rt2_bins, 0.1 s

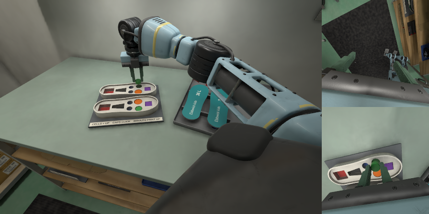R 673 -341 76, 0 1 -100, -58 -81 0, 26. L 359 480 320, 0 0 -100, 0 -100 0, 110. Base. Head -41 44. Camera 187 -55 424, 54 -48 -69, -66 -75 0

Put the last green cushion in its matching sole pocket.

0 128 128 126 128 128 128 206 128 128 128 128 128 128 0 128 128 128 128 128
